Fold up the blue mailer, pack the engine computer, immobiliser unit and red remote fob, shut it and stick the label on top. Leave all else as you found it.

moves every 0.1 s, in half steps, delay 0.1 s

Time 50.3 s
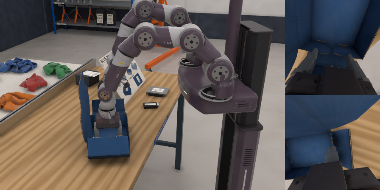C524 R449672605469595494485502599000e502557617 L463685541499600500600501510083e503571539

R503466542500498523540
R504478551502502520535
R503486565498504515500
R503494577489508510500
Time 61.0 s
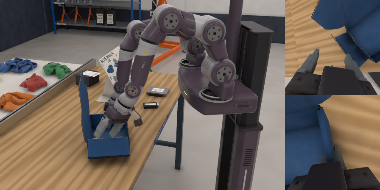C524 R454703605467594497490500600014e494583612 L462664518447585499557536574075e521553526

L503530457546464505500e484528434
L503534460551466501500e488540432
L505544473554470495500e489548433
L508550491556476489500e488556439
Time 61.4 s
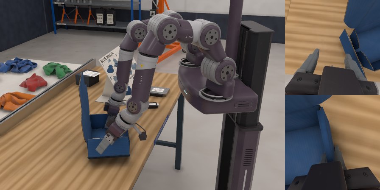C524 R454703605467594497490500600014e494583612 L463671509444581515535507593075e517558512

L510552503554480484500
L510548511555484479500
L509542512551490475500
L509538512544496470500
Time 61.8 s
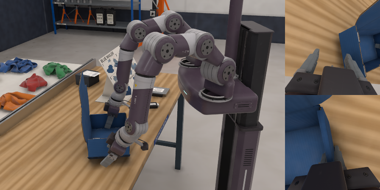C524 R454703605467594497490500600014e494583613 L465681510451577540521466592075e513571500

L512532512536500463500
L513528510528504458500
L509518505515504467500
L503508502
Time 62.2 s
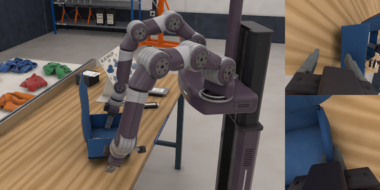C524 R454703605467594497490500599014e494583613 L467688512472576559509441580075e509581494

L499502502
hold
hold
hold
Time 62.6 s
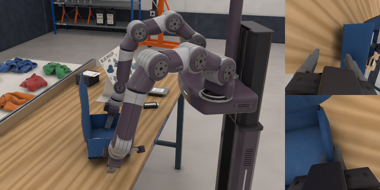C524 R454704605467594497490500599014e494583612 L468688512474576560507440580075e508583494

hold
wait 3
L496502500
Le509512505
L496502500
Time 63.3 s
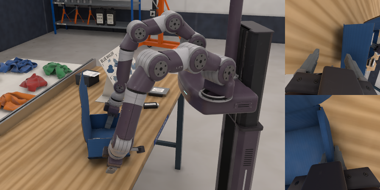C524 R454704605467594497490500599014e494583613 L467688512474576559507440580075e508583494

hold
hold
L495502535
L491504569
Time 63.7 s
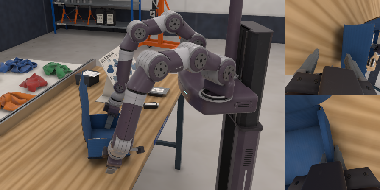C524 R454704605467594497490500599014e494583613 L467689513474576559507440580075e508584494

L489506580503500499500
L491504576
L492502570502502501500
L494500564501502503495
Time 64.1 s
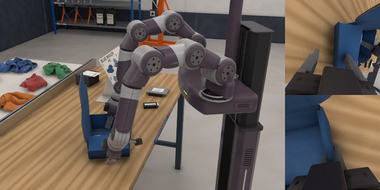C524 R454704605467594497490500599014e494583612 L465689529474575560507439579075e504582503

L493498561500500507500
L493500561498500508497
L492498556492500509500
L493498547486496508495
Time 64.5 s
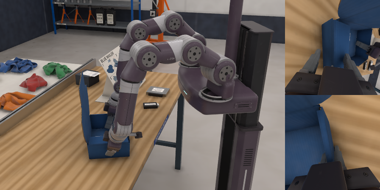C524 R454704605467594497490500599014e494583612 L464688542470574560510440579068e502581512

L494504529479492508500
L494512510473490507496
L496518500469490505500
L496522495467488504496
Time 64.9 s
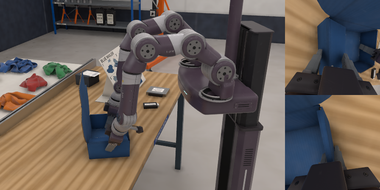C524 R454704605467594497490500599014e494583612 L463689547463581545508454589059e502577522

L496524495467488504500
L495524492467488501492
L492524490468486499500
L488524488469486497489
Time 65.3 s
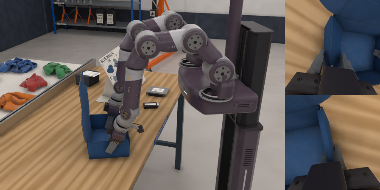C524 R454704605467594497490500599014e494583612 L462694545458588522501476597047e504577532

L487526487471488494500
L487526487474488493489e503526534
L488528486480490490500e489524522
L489528484487494490492
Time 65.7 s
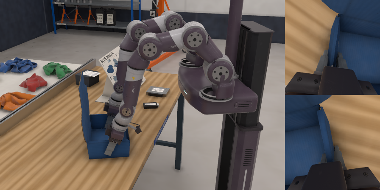C524 R454704605467594497490500600014e494583612 L460699544460592501492495600027e507581540

L493522489494498494500
L494518491
R496526500 L495516492
R496528500
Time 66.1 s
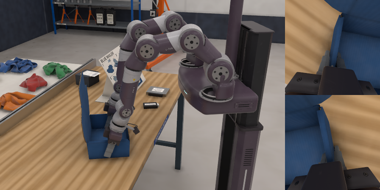C524 R454704605467594497490500600014e494583612 L460701543464593497490499599019e504583542

L494514494
hold
L494514494499500502493
hold
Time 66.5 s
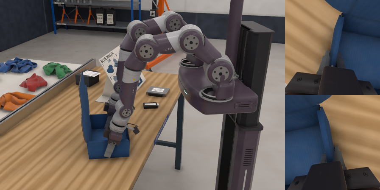C524 R454704605467594497490500600014e494583612 L460701543465594497490499599019e504583542

hold
L493516496
L493522496
L493526496501502503495
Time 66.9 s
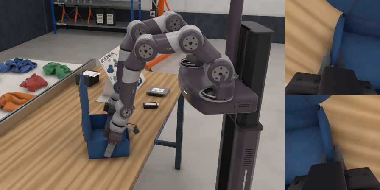C524 R454704605467594497490500600014e494583612 L460701542465594496489500599016e503583542

hold
L492528498
L492528498
hold
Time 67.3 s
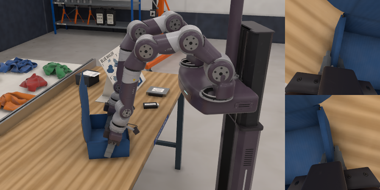C524 R454704605468595497490500600014e494583612 L460701542465594496489500599014e503583542

L492528498
L492528498501502503496
L494528499501502503508
hold
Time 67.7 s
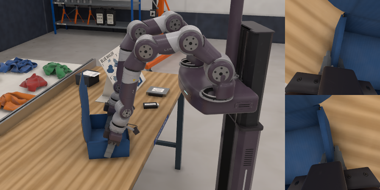C524 R454704605468595497490500600014e493583612 L460702542465594496489500599013e503583542

hold
L491526499
L491526499
hold
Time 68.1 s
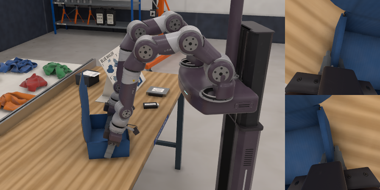C524 R454704605468595497490500600014e494583612 L460702542466594497489500599014e503584542

hold
R496528500499500509510 L491526499500502504510
R496528500499500509504 L491526499500502504504
hold
